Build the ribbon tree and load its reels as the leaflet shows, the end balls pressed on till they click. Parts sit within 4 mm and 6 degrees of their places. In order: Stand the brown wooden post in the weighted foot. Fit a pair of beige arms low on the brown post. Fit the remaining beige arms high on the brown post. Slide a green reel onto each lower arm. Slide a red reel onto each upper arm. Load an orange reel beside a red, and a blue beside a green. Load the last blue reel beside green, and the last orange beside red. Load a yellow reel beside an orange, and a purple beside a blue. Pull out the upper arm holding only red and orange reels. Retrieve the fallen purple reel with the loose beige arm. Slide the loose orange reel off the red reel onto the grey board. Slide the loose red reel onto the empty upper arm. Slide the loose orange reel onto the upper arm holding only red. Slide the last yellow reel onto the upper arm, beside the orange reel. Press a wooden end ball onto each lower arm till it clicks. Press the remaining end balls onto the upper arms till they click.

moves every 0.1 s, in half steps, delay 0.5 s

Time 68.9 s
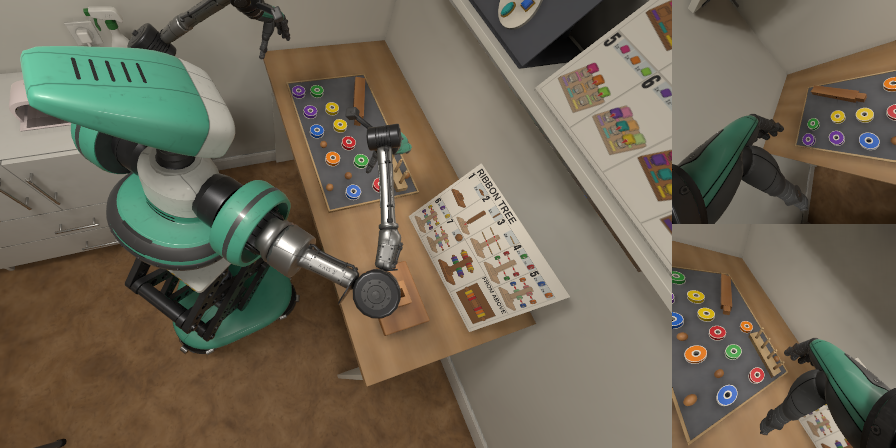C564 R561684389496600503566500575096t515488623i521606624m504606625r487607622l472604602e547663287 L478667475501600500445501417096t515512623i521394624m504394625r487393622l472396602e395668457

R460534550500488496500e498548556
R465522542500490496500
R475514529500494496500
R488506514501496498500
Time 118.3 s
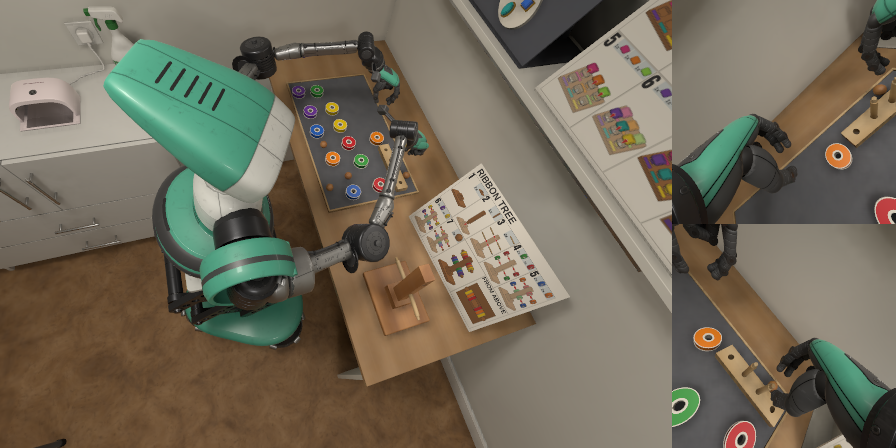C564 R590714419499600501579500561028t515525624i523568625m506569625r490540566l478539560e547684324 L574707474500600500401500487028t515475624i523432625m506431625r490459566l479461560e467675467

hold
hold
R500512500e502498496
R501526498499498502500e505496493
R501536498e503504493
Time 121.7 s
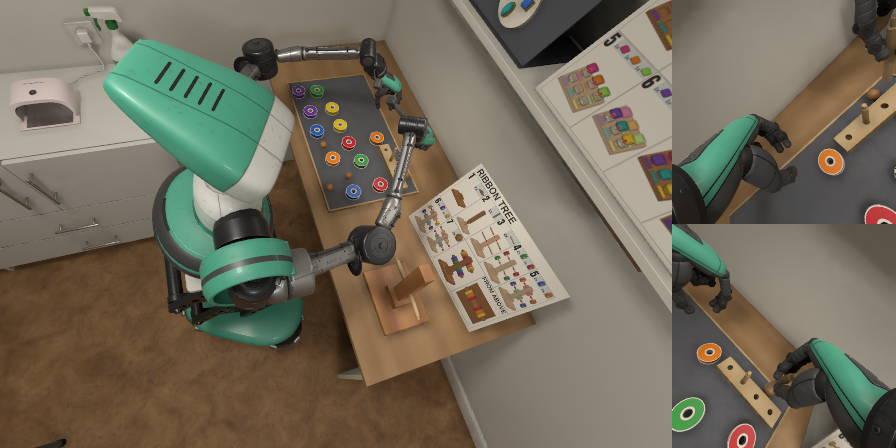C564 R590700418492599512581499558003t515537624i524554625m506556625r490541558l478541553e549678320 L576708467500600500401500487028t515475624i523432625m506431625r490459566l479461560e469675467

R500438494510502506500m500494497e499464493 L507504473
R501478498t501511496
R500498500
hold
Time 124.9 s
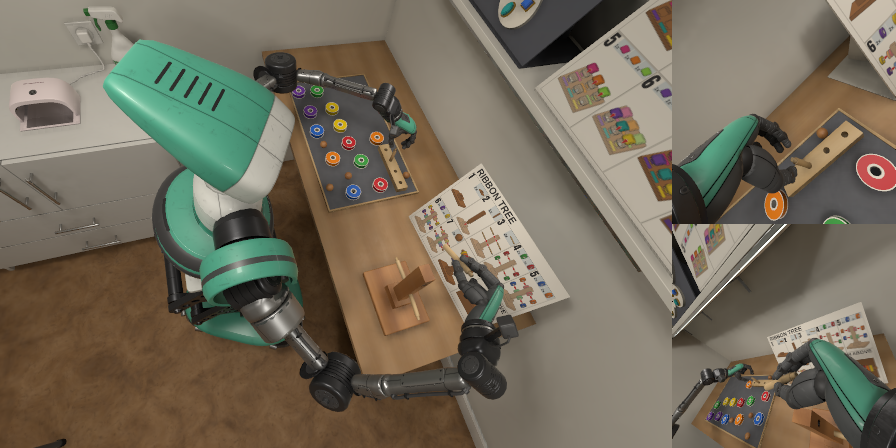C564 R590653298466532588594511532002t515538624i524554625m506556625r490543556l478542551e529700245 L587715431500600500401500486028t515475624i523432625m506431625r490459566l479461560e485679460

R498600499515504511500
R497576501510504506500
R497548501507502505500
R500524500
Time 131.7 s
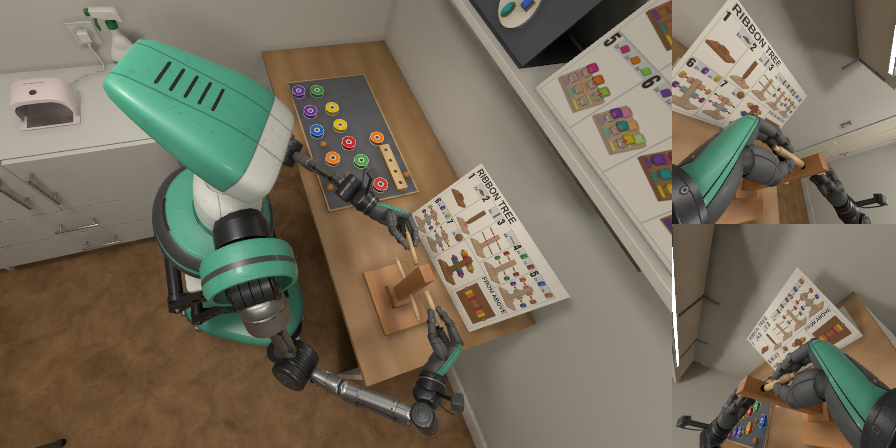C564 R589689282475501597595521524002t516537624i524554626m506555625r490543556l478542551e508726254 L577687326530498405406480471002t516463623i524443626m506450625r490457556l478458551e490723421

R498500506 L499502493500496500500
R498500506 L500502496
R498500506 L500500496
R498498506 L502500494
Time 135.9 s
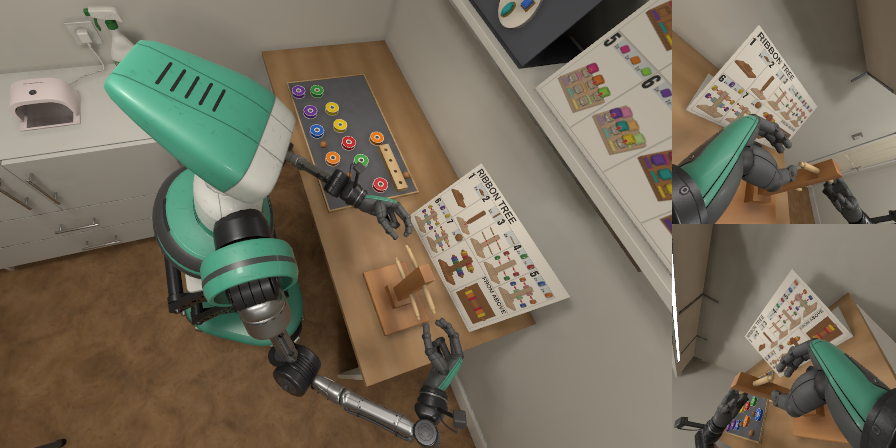C564 R587692273472504596594520527028t515525624i524568625m506569625r490540565l479539559e509724251 L572690338540503409410482460028t515474624i524432626m507432625r490460564l478460559e482728424

R462498601478490484500t501497500i500503500m500503500 L470520604535504515500t500502500i500499500m500499500e440418572
R468496604478490484500t500495500i500505500m500505500 L470518602534504512500t500506500i500494500m500494500e436418560
R468494604481490483500t500497500i500502500m500502500 L469518602534502512500t500501500i500498500m500498500e434420548
R468494604481490483500t500494500i500505500m500505500 L469518602536502513500t500506500i500494500m500494500e434424538
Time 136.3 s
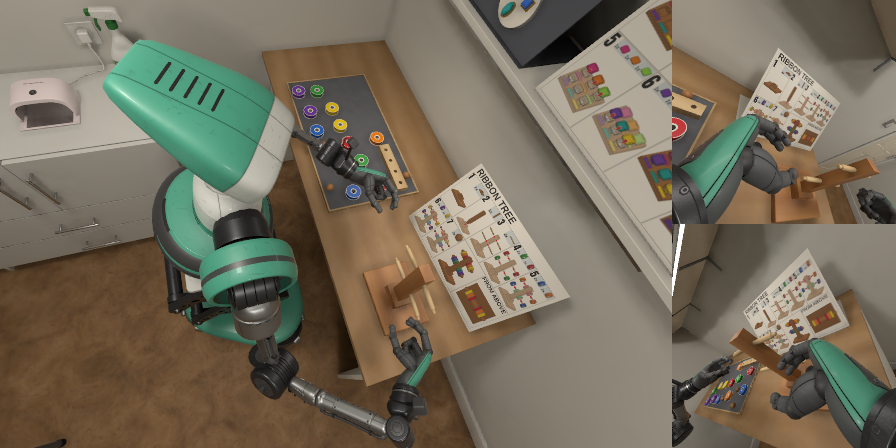C564 R569700278466524591594512532037t514521624i524573625m506573625r490540566l479539559e495727250 L565695360538527412411484457036t515478624i524428626m507428625r490460566l479461560e474715447

R470494604480490485500t500498500i500502500m500502500 L469518600536504513500t500502500i500499500m500499500e437428526
R475498607480490485500t500494500i500506500m500506500 L469518600534504512500t500507500i500494500m500494500
R481504607481490483500 L469520600533502514500i500495500m500495500
R488508608481492483500 L470522598531502513500
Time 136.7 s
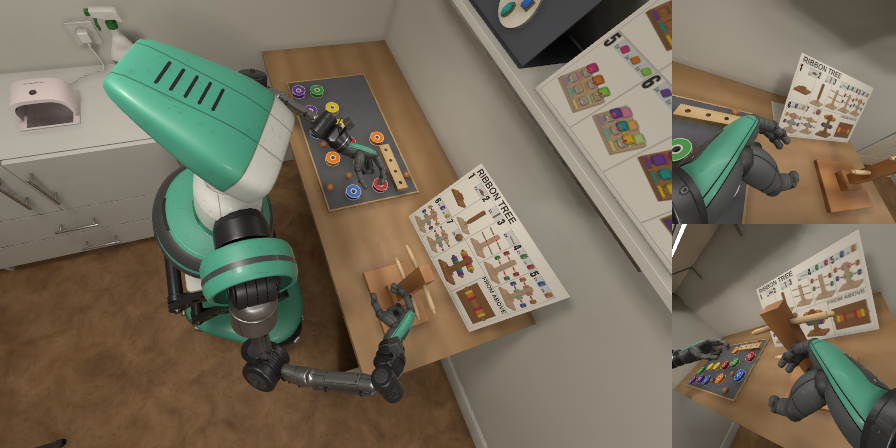C564 R561701299464543583592506538046t515516624i524578625m506578625r490540566l479539559e489730253 L558700383533552421412487454045t515483624i524423626m507423626r490460566l478461560e460698462

R494512608481492483500 L470520598530502510500
R501516607481492483500e576484510 L469522600528502510500
R506520606481492483500e584486526 L467522599524502510500
R507522607481492483500e586488544 L469522600520500508500
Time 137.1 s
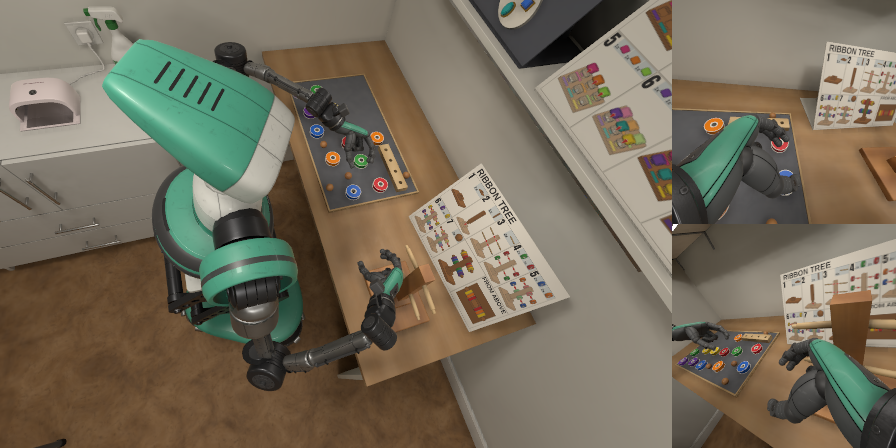C564 R554701321463559572590502544057t515511624i524583625m506583625r490540566l479539559e491730254 L550705405526574437412490453055t515488624i524418626m507418626r490460566l478461560e446682469

R507522607481492483500e581490560 L469522602518500508500
R506522606481492483500e575490575 L467522601517502507500
R506522606481492483500e566490586 L467524601517502507500
R505522608481492483500 L469522602517500505500
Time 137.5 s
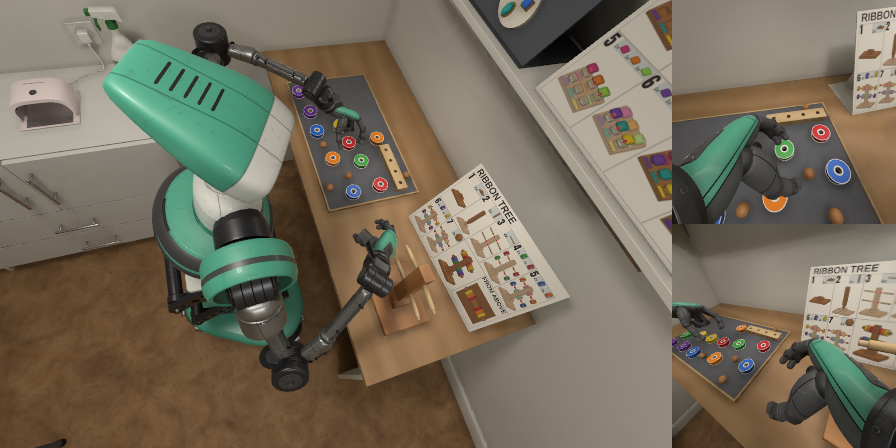C564 R553705344466573559586498551061t515509624i524585625m506585625r490540566l479539559e504727254 L543710427518587455412493452060t515491624i524416626m507415626r490460566l478461560e434669469

R507524609479492483500 L469522600516500504500
R507524609479492483500 L467524599515500506500
R506524606481492483500 L467524599515500506500
R505524608481492483500 L467522599517502505500
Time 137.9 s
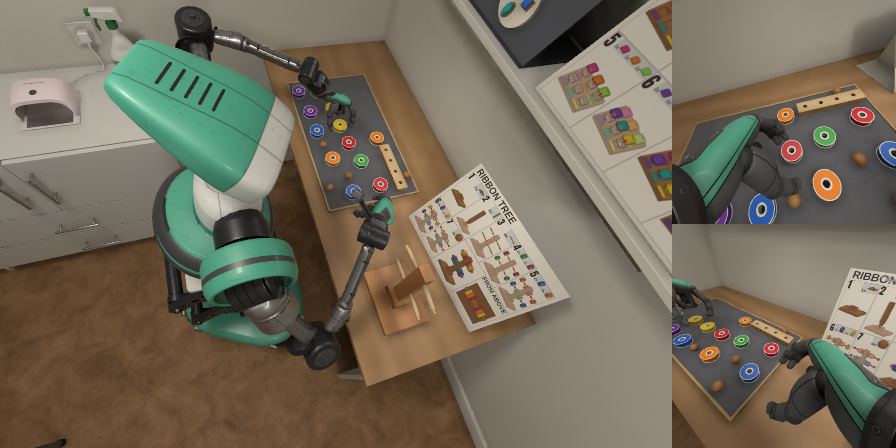C564 R555711366472585545581496558061t515509624i524585625m506585625r490540566l479539559e522725266 L535716450513593467412495452060t515491624i524416626m507415626r490460566l478461560e425658465

R505524608481490483500e535450588 L467522601517502505500
R505522608481490483500e531442587 L469524602515500506500
R506524604481492483500e513448594 L470524598515500506500
R503524601483492484500e505446593 L470522594517500505500
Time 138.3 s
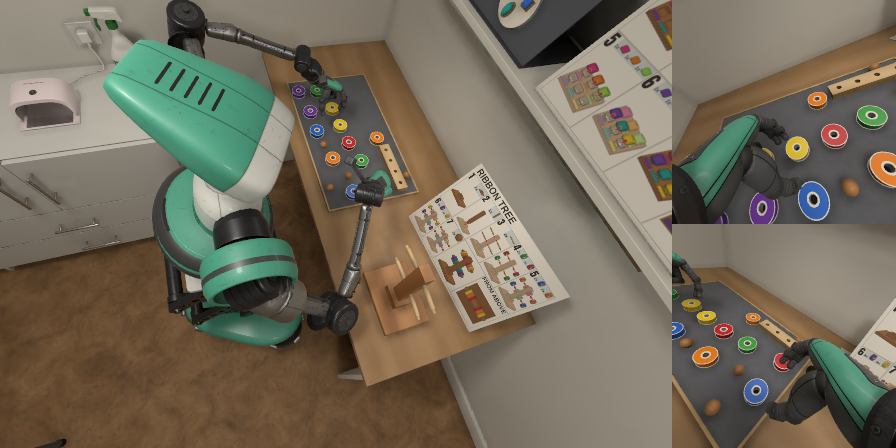C564 R556716389480593530577496564061t515509624i524585625m506585625r490540566l479539559e533721287 L528721472508597478412497452060t515491624i524416626m507415626r490460566l478461560e421652463

R503520592485492485500e510432580 L471518585516500504500
R504514569489496489500e510434558 L478516564511500505500
R504508543494498493500e506452537 L487508542507500503500
R502504520498498495500e501474518 L494502519
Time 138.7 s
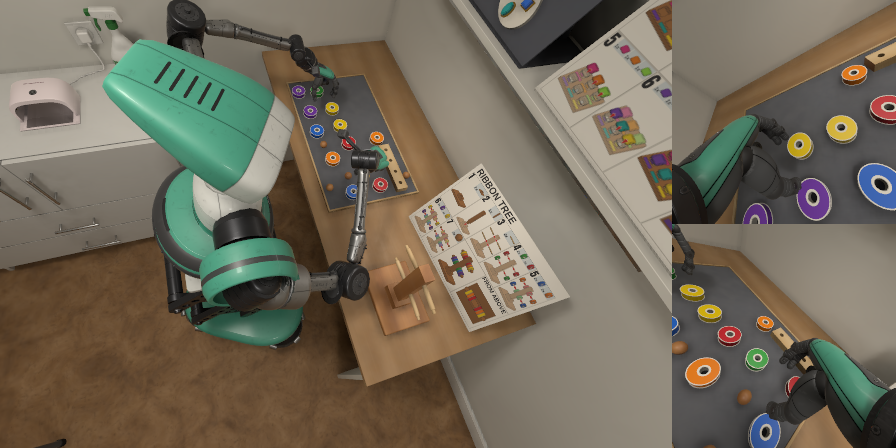C564 R557722412490598514571498570061t515509624i524585625m506585625r490540566l479539559e540712307 L521726494504599489412498453060t515491624i524416626m507415626r490460566l478461560e421652463

R502500505
hold
hold
hold
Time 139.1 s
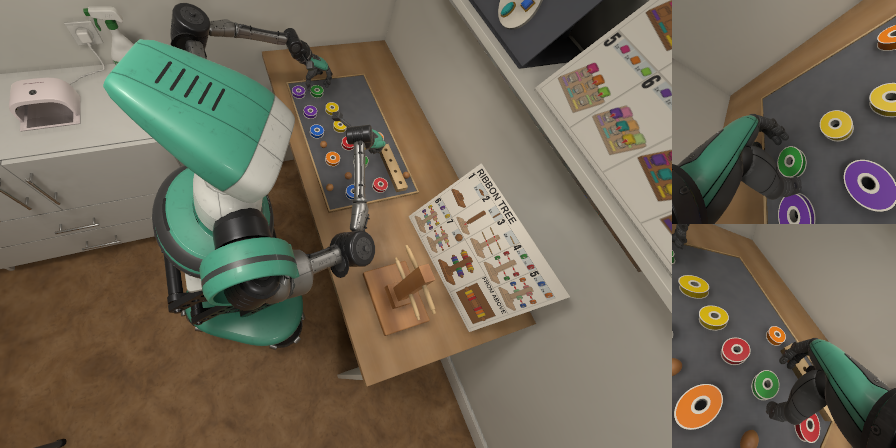C564 R558726428498600503567499574061t515509624i524585625m506585625r490540566l479539559e541698324 L515730511500600498412499453060t515491624i524416626m507415626r490460566l478461560e422655464

R500500500
hold
hold
hold
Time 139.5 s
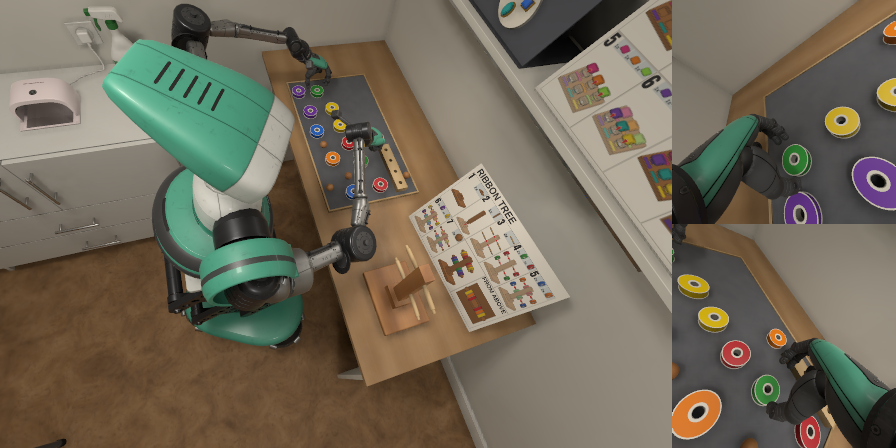C564 R558727430500600502567498574061t515509624i524585625m506585625r490540566l479539559e541695326 L515730513500600499412500453060t515491624i524416626m507415626r490460566l478461560e423656464

R501514498499500502500e505496498 L501508503503502499500
R499532497497500501500e509490495 L505518504
R500546496497500501500e508492492 L503528503503500499500
R499548497t500505500i500497500m500497500e507492494 L501530503t500496500i500502500m500503500
R499544497499500502500t500507500i500495500m500495500e506492496 L500526500t500494500i500504500m500505500
R501532498i500495500e505490498 L501518498m500505500
R501516498t500505500i500495500m500495500e504492500 L500508500t500496500i500504500m500505500
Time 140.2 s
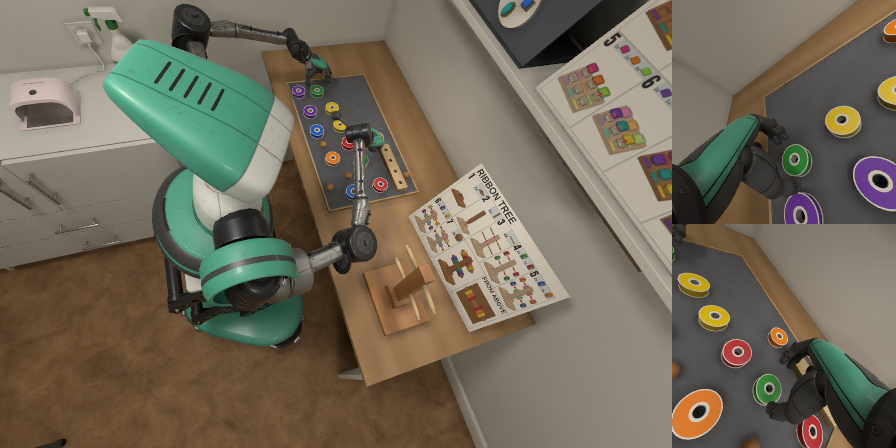C564 R558729430499600501567499574061t515509624i524585625m506585625r490540566l479539559e541695326 L515732513501600500412501453060t515491624i524416626m507415626r490460566l478461560e423656464

Rt500504500i500495500m500495500 Lt500496500i500505500m500506500
Rt500500501i500499500m501500500 Lt500501500i500506500m500501500
Rt501505500i499498500m500499500r500500499 L498500499t500499500i500501500m500501500
R500500500t501511499i499496500m500497499r500500497l500500498 Lt501493499i500501499m500503499r500500499l501499499
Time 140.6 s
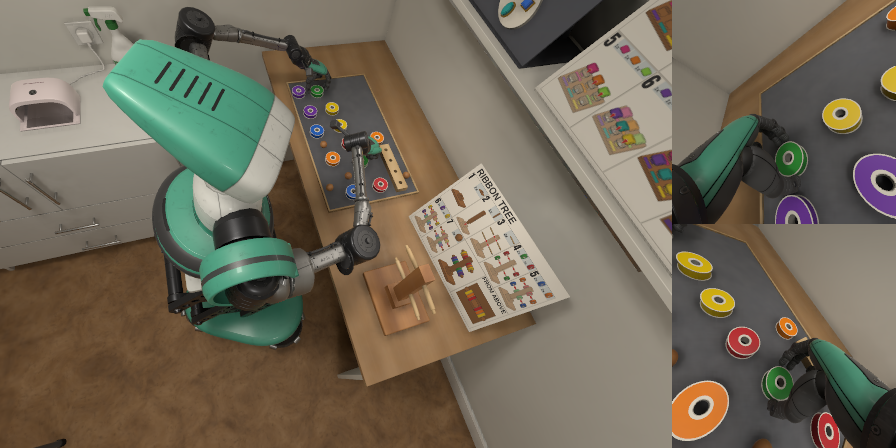C564 R558739429499600500567501574053t515514624i524581625m506581625r490540566l479539559e543693325 L516738514501600501412501453053t515487624i524418626m507419626r490460566l478461560e424659465

R500496500t501514498i499495500m500495499l501500497 L500498500t501487498i499503499m500506498r500500497l501500497
R500480500t501512498i500494499m500494499r500500497e506480500 L500490500t501486498i499506499m499507498l501500497
R500460500t501513498i500492499m500492499r500500497l501501497e515458500 L501478498r500500497l501500497
R500432500504502502500e521434496 L501464492498500499500t500487498i499507499m500508498r500500497l501499497
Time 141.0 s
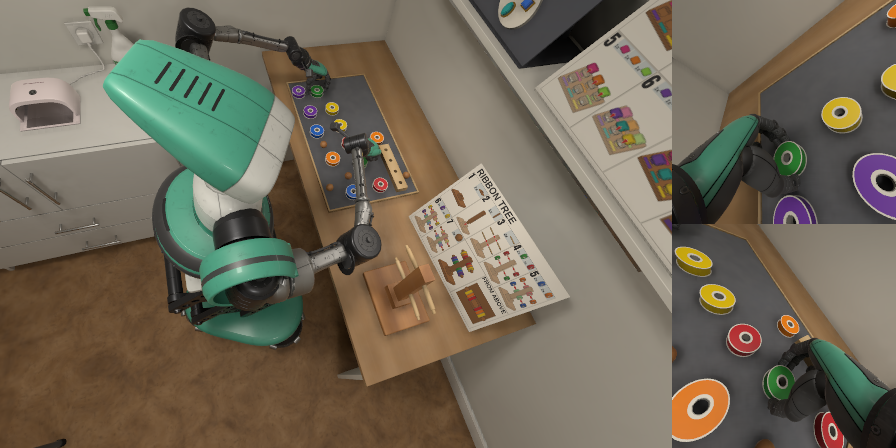C564 R558740429498600500567501574050t515514625i524578625m506579625r490540566l479539559e544692325 L516738514501600501412501453050t515487625i524423626m507422626r490460566l478461560e425659466

R501408498508504506500r500500497l500500498e524420490 L505460483496500498500
R502392496511504509500l500500498e519430486 L511468463491500496500r500500497l500500498
R502390496512506512500r500501497l500500498e512452486 L518484442484500496500l500500498
R503390497512506512500e509462489 L521492433483500495500r500499497l500500498
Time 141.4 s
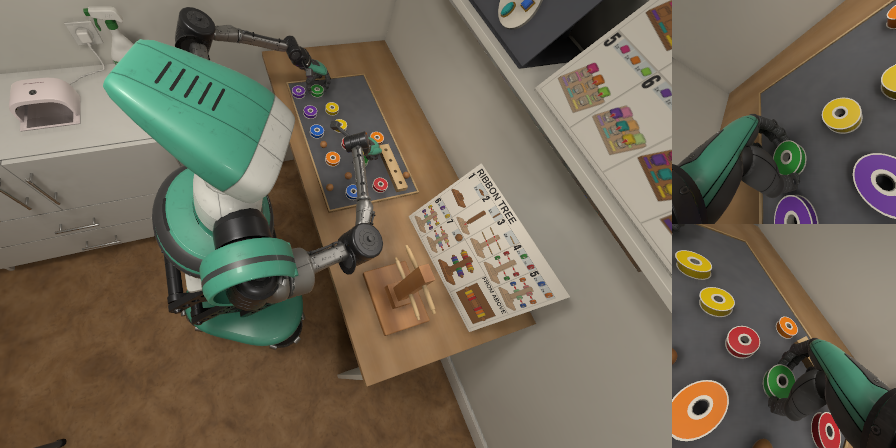C564 R558737429498600500567501574047t515516624i524578625m506579625r490540563l479539556e544690324 L515737514501600501412501453047t515484624i524422625m506422625r490460563l479461557e424659465

R503390497512506512500r500501498l500501499e506464490 L522494431483500495500
R503390497512506512500e503464493 L522492431481500494500l500499498
R503388497513506510500e501464492 L520490430481500494500
R502390496513506510500r500501499l500501499e500464496 L520492430483500495500r499499499
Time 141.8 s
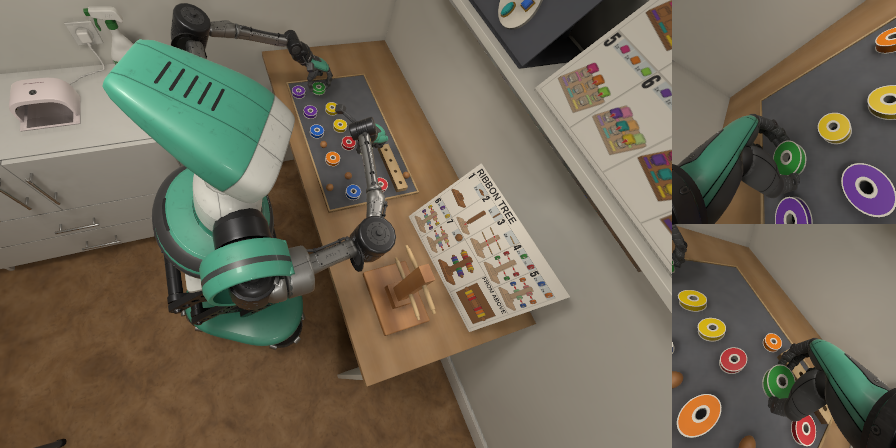C564 R558717429494600507569499572047t515516624i524578625m506578626r490540559l479539553e549676322 L517730508503600496412501453047t515484624i523422625m506422625r490460560l479460554e422656464

R502390496515506511500e498462499 L522494431483500495500
R504390495514506512500e496460500 L522494431480500496500
R504392491514506512500r499501499l500501500 L522494431480500496500r500498499l500499500
R507400473514506512500 L521494429483500495500
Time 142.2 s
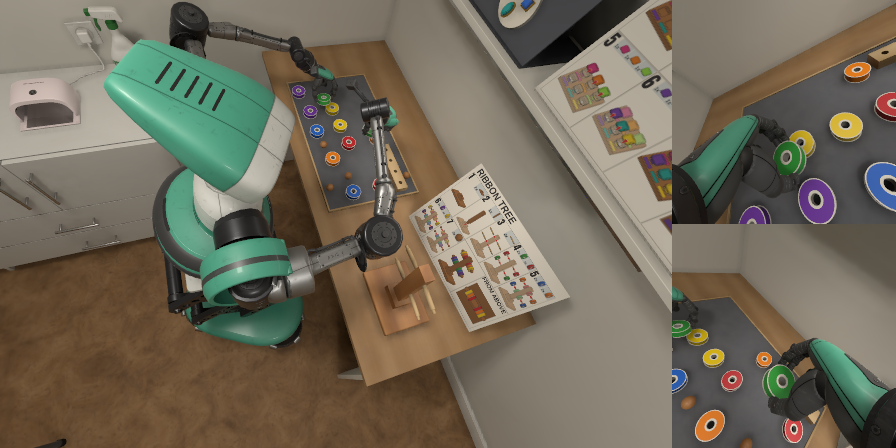C564 R559693429486598517573498569047t515516624i524578625m506578626r490541557l478540552e550668320 L522729492507598483412498453047t515484624i523422625m506422625r490459557l479460552e422654464

R513410449517508511500 L521494429483500495500
R518436421519508512500 L523492429481500494500
R520464400516506513500 L523492429481500494500
R524488391514506512500 L522494431483500495500
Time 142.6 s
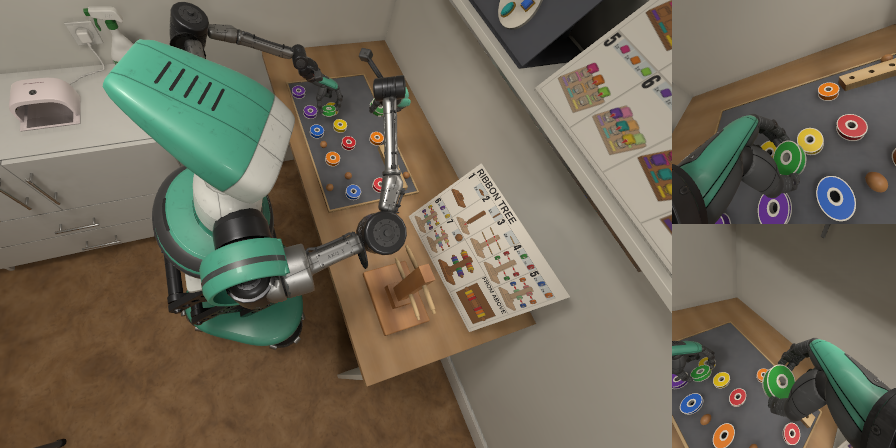C564 R559669428479594528576497565047t515516624i524578625m506578626r490542557l478541551e550659320 L527727477510595470412495454047t515484624i523422625m506422625r490458556l478459551e422655464

R525500389514506512500 L522494431483500495500
R523504388512506512500 L520494430483500495500
R521504396511504511500 L519494434483500495500
R512504436506502507500 L512496460
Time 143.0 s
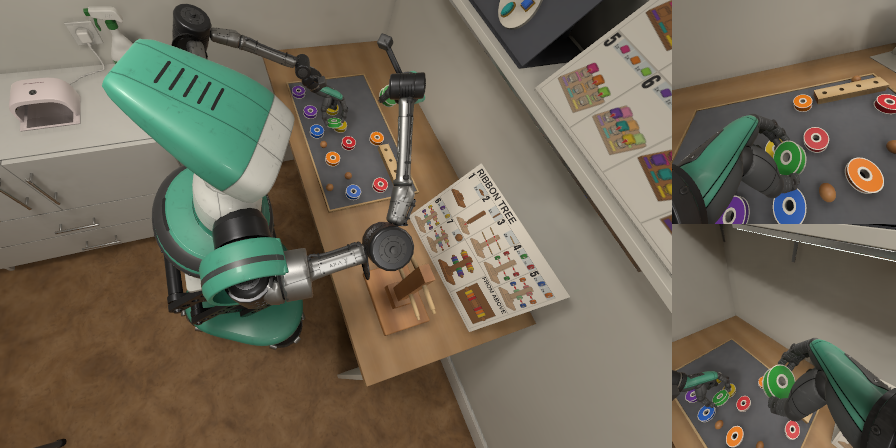C564 R562652416473587541580496560047t515516624i524578625m506578626r489543556l478542551e552656311 L533726461514589457411492454047t515484624i523422625m506422625r490457556l478458551e423656464

R505502478 L504498486496500498500
R499502502
hold
hold
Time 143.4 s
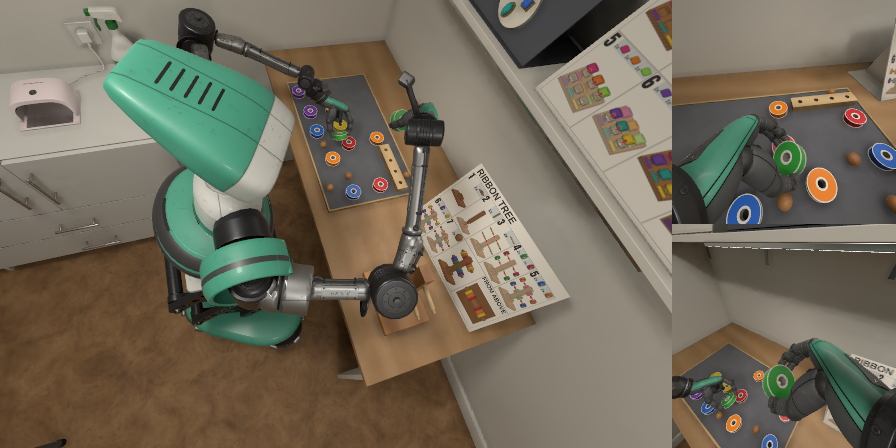C564 R567651393468579552583497555047t515516624i524578625m506578626r489543556l478542551e556666289 L538725445518582446411490456047t515484624i523422625m506422625r490457556l478458551e425659466

hold
hold
R501500498 L500498500
hold
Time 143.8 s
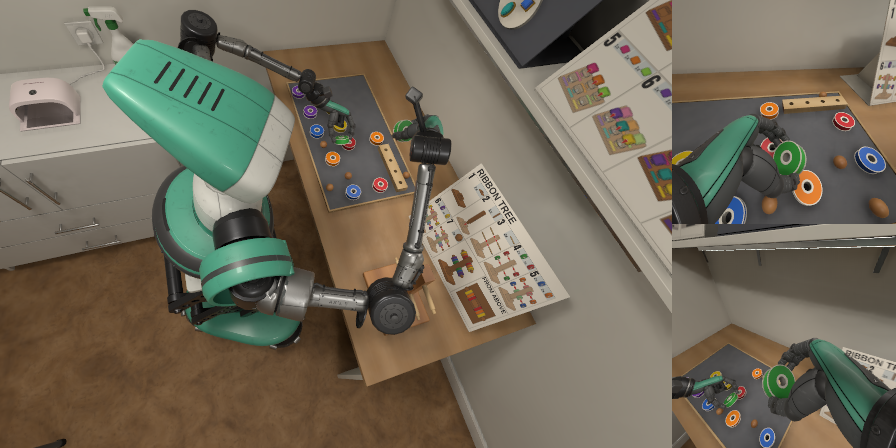C564 R568652388467578553584498555047t515516624i524578625m506578626r489543556l478542551e555669282 L539724442519580443411490456047t515484624i523422625m506422625r490457556l478458551e426661466

hold
L501500498
hold
R504500474503502503500 L504498484496500498500
R514500430510504506500 L514496456489500495500
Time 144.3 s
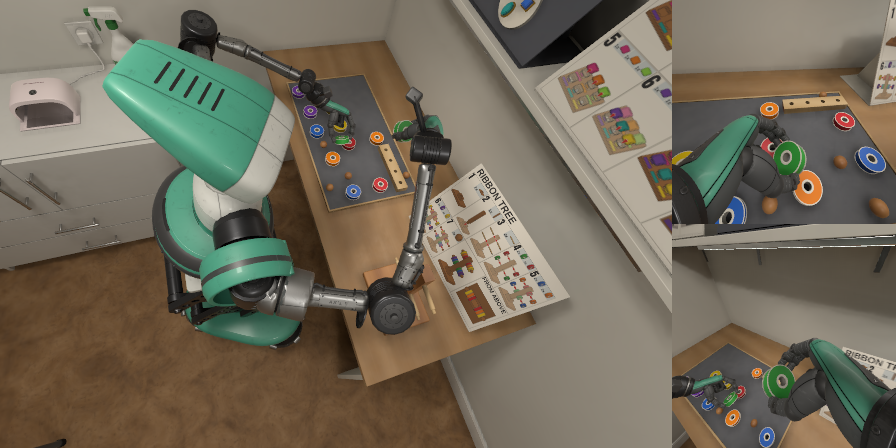C564 R568652387467578553584498555047t515516624i524578625m506578626r489543556l478542551e555669282 L539724442519580443411490456047t515484624i523422625m506422625r490457556l478458551e426661466

R521500396513504510500 L519494434484500496500
R524502384513506510500 L522494427483500495500
R523502386512506512500 L523494429483500495500
R522502390514504512500e453524409 L520494430483500495500
R521502392513504510500 L520494430483500495500
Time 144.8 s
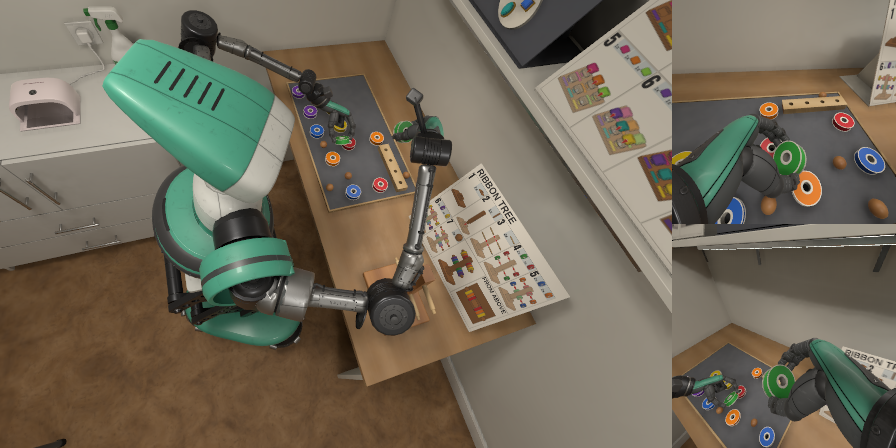C564 R569652385466577554584498554047t515516624i524578625m506578626r489543556l478542551e555670280 L539724441519580443411490456047t515484624i523422625m506422625r490457556l478458551e427661466

R522502390513506510500 L523494429481500494500
R523502388512506512500 L522494431481500494500
R523502388512504512500 L520496430483500495500e532538500
R523502388512504512500 L521494429483500495500e536542498
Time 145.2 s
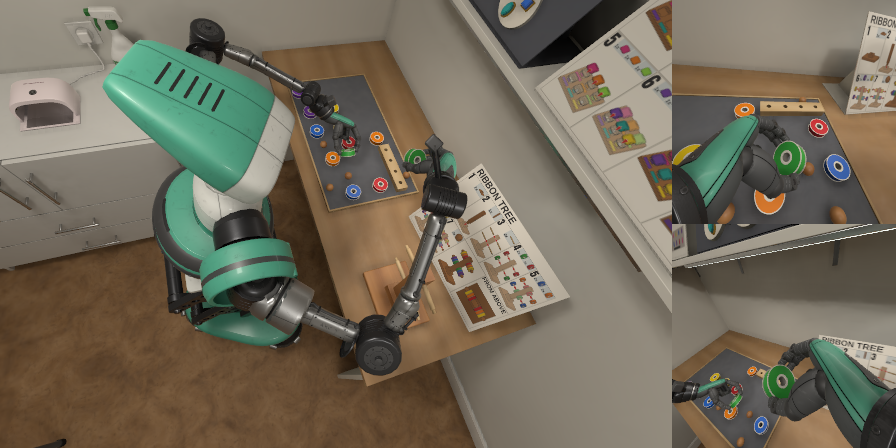C564 R574652362464569563587499550047t515516624i524578625m506578626r489543556l478542551e549678261 L544723425522571433410488458047t515484624i523422625m506422625r490457556l478458551e431668468

R523502388514506512500 L523494429483500493500
R522504390515506511500 L520498430483500495500
R522502390513504510500 L522494431483500495500
R523502388512504512500 L522494431483498495500
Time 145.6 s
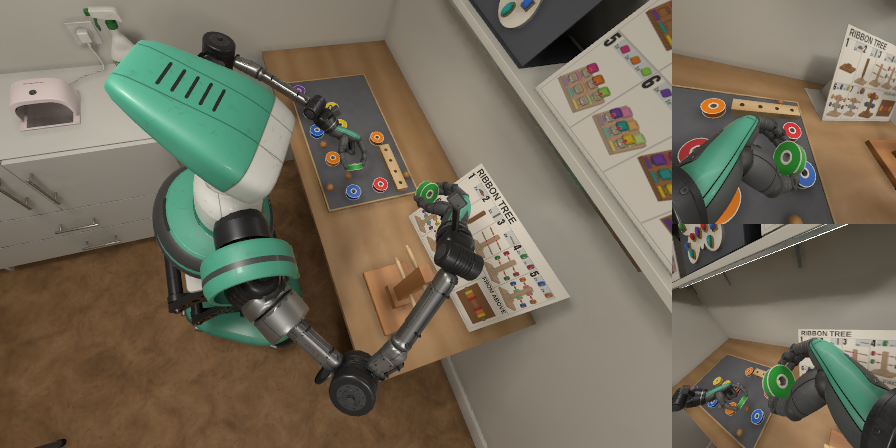C564 R579652339462559572589501546047t515516624i524578625m506578626r489543556l478542551e536681243 L549721410524560424410486460047t515484624i523422625m506422625r490457556l478458551e437677469

R523504388512504512500 L523494429483498495500t499487499i500506500m500507499
R522510390514506512500 L521496429481500494500
R521518392516506513500 L521496429481500494500
R518540404516506513500 L522496431483500493500
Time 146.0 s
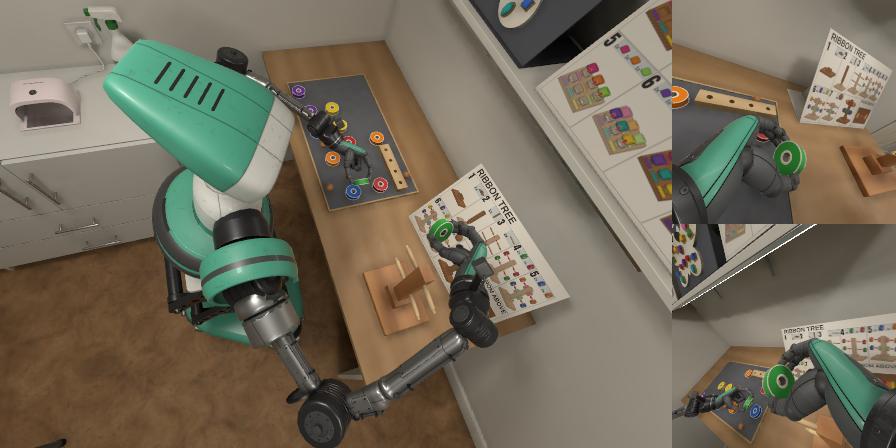C564 R584652315461547579591504542047t515516624i524578625m506578626r489543556l478542551e522679231 L554720394526549417409484462047t515484624i523423625m506422625r490457556l478458551e445688467

R513570421516506513500 L523494429483500493500
R509596447518506514500 L521496429483498495500t502486498e533560447
R504610476516506513500 L521496429483498495500e531556441
R499616491514506512500 L521496429483500495500e527556435
